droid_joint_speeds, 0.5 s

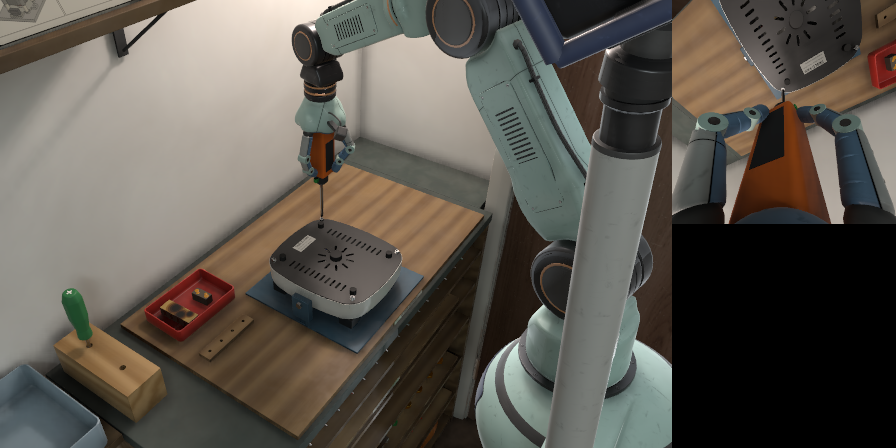R joints 14 27 86 2 61 -44, 526 -125 233, 0 1 -100, 87 49 1, 38, tips 0 -28 146, 20 12 145, -26 16 146. Torso joints 299. Base. Camera -93 712 892, 45 -65 -61, -82 -57 0

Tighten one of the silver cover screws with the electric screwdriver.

[0.00, 0.04, 0.02, 0.00, -0.06, 0.00, 0.84, 0.000, 0.000, 0.000, 0.000, 0.000, 0.000, 0.000, 0.000, 0.000, -0.001, 0.000, 0.000, 0.000]
